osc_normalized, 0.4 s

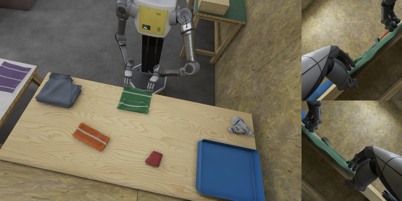R 511 -129 -2, 76 -1 -65, 64 17 75, 34, tips 14 25 134, 25 76 136, 6 75 136, -11 74 131. L 513 78 -3, 76 -1 -64, -63 19 -75, 34, tips 14 -26 134, 25 -77 135, 6 -75 136, -11 -74 131. Base. Camera 1151 116 1150, -43 -1 -90, -18 98 8

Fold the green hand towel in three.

[0.020, 0.001, 0.029, 0.000, 0.000, 0.000, 0.62, 0.004, 0.028, 0.000, 0.000, -0.043, -0.005, 0.000, -0.042, -0.005, 0.000, -0.039, 0.000, 0.022, -0.011, 0.030, 0.000, 0.000, 0.000, 0.61, 0.005, -0.029, 0.000, 0.000, 0.035, 0.001, 0.000, 0.041, -0.004, 0.000, 0.039, 0.000, 0.000, 0.000, 0.000]
